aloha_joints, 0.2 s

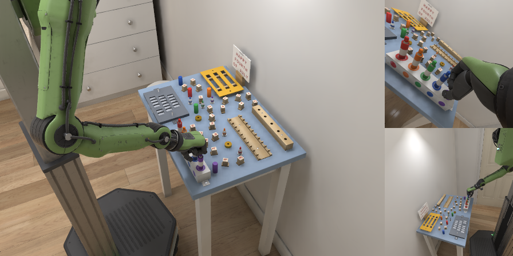R joints -37 21 99 -17 22, 266 -277 81, 15 -2 -99, 99 -5 15, 0, tips 15 27 125, 19 31 89, 5 35 71, -10 40 63. Torso joints 927. Base. Camera -153 -913 927, 40 61 -69, 81 -58 -4
[-0.651, 0.359, 1.728, -0.296, 0.385, 0.00, 0.015, 0.027, 0.125, 0.019, 0.031, 0.089, 0.005, 0.035, 0.071, -0.010, 0.040, 0.063, 0.927, 0.000, 0.000, 0.000]

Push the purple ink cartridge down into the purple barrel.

[-0.660, 0.352, 1.707, -0.288, 0.392, 0.00, 0.015, 0.029, 0.125, 0.019, 0.030, 0.083, 0.005, 0.037, 0.069, -0.010, 0.040, 0.066, 0.926, 0.000, 0.000, 0.000]
